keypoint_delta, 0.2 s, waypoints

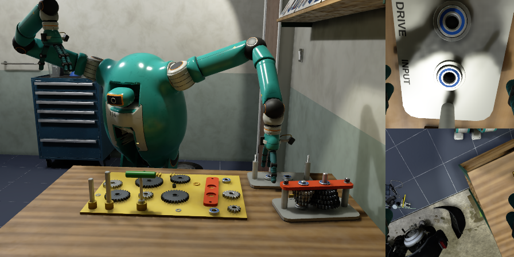R -562 106 1424, 0 100 0, 90 0 -44, 126, tips 0 -75 146, 12 74 147, -12 74 147. L 288 461 1203, 1 100 2, -3 2 -100, 126, tips 0 74 146, 12 -74 147, -12 -73 147. Base. Camera 507, 0 24 97, 100 -1 0

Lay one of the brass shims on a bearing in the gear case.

R500500500 L498481500t500500500i500499500m500500500 B500500500
